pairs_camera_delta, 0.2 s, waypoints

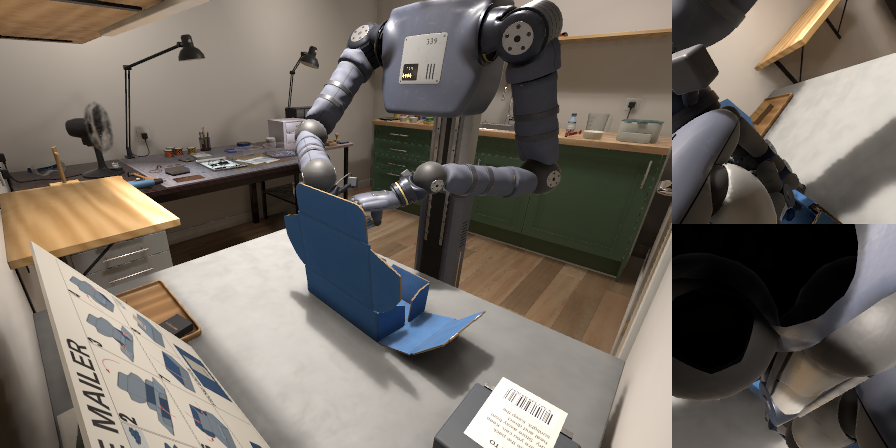R -14 103 789, -29 73 62, 65 63 -43, 0, tips 18 40 122, 16 60 124, 6 45 63, -10 43 56, -22 42 51. L 38 23 804, -40 87 29, 91 36 20, 0, tips 21 -45 80, 17 -48 124, 6 -43 74, -10 -40 66, -22 -39 60. Base. Camera 440, 0 -92 -39

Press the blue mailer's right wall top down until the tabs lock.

R: position x=+0 y=+1 z=+1 rotation rx=+0.7 ry=-0.2 rz=+0.6 thumb thumb_x=+3 thumb_y=+30 thumb_z=-16 index index_x=+6 index_y=-30 index_z=-15 middle middle_x=+0 middle_y=+0 middle_z=+1 ring ring_x=+0 ring_y=+0 ring_z=+0 little little_x=+1 little_y=+0 little_z=+0 | L: position x=+0 y=+0 z=+0 thumb thumb_x=+0 thumb_y=+0 thumb_z=+0 index index_x=+0 index_y=+0 index_z=+0 middle middle_x=+0 middle_y=+0 middle_z=+0 ring ring_x=+0 ring_y=+0 ring_z=+0 little little_x=+0 little_y=+0 little_z=+0 | base forward=+0 left=+0 turn_left=+0.0
